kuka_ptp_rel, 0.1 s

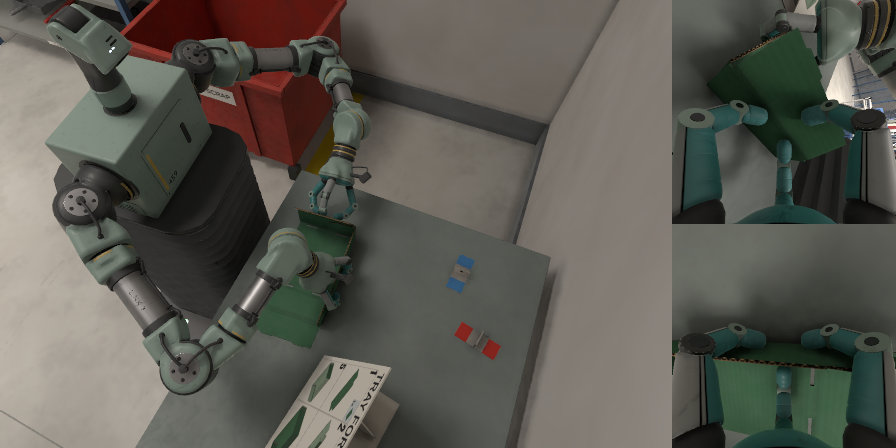R joints 68 35 -72 115 -153 104 -16, 512 -100 860, 32 18 -93, -48 -82 -32, 42, tips 0 -30 132, 26 14 132, -24 14 130. L joints 60 50 -71 113 -80 50 -63, 437 44 919, 0 -89 -46, 0 -46 89, 42, tips 0 29 133, 25 -14 132, -25 -14 132. Torso joints 318. Base. Camera 685 -466 1867, -20 46 -87, 94 33 -4

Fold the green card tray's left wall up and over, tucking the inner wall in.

R: GRIP(43.8)
L: PTP_REL {A1 2.72, A2 -0.52, A3 -2.32, A4 0.63, A5 -3.91, A6 1.35, A7 4.07}
L: GRIP(42.6)
